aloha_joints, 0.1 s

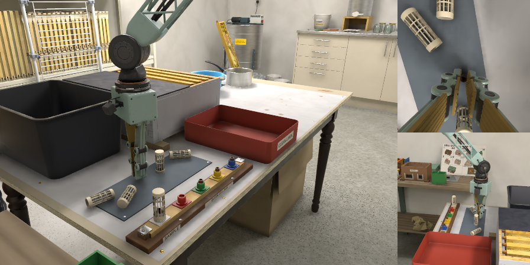R joints -28 61 76 0 42 -44, 862 447 799, 1 0 -100, 95 -31 0, 11. Torso joints 148. Camera 219 1003 1250, 56 -74 -37, -79 -61 0
[-0.494, 1.063, 1.332, -0.003, 0.741, -0.763, 0.06, 0.148]

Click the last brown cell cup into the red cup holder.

[-0.526, 1.001, 1.433, -0.008, 0.704, -0.728, 0.00, 0.148]
